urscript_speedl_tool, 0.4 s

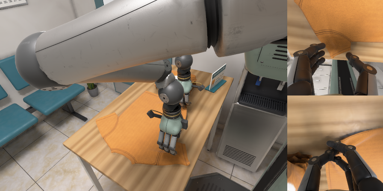R 163 565 648, 7 100 -5, -55 0 -84, 0, tips 0 -1 141, 23 -12 141, 0 13 150, -23 -11 141. L 69 534 393, 5 100 -3, 56 0 83, 57, tips 0 38 144, 23 -34 147, 0 -36 148, -23 -35 147. Base. Camera 618, -5 61 79, 100 8 0

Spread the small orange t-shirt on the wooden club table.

speedl(in_tool([0.000, 0.000, 0.000, 0.00, 0.00, 0.00]), a=5) # right
rq_move(255) # right
set_thumb([0.000, 0.000, 0.000]) # right
set_index([0.000, 0.000, 0.000]) # right
set_middle([0.000, 0.000, 0.000]) # right
set_ring([0.000, 0.000, 0.000]) # right
speedl(in_tool([-0.034, 0.011, 0.047, 0.02, 0.09, 0.00]), a=5) # left
rq_move(137) # left
set_thumb([0.000, -0.003, 0.000]) # left
set_index([0.000, 0.000, 0.000]) # left
set_middle([0.000, 0.000, 0.000]) # left
set_ring([0.000, 0.000, 0.000]) # left
set_base([0.000, 0.000, 0.000])
